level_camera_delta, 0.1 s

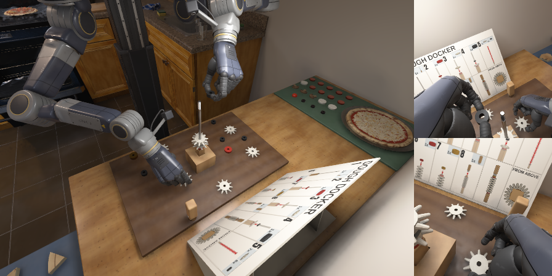R -67 529 338, 33 91 24, 57 0 -82, 31, tips 15 15 124, 15 78 125, 6 44 74, -10 40 66, -21 39 59. L 13 289 430, -37 91 -17, -42 0 91, 8, tips 18 -30 106, 18 -62 108, 6 -45 63, -10 -43 56, -22 -42 51. Base. Camera 584, 1 72 69, 100 -2 0

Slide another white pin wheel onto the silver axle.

R500507500500500500501t500500500i500500500m500500499r500500500l499500499 L494500498500500500498t499500499i501504498m500501502r500500501l501501502 B500500500
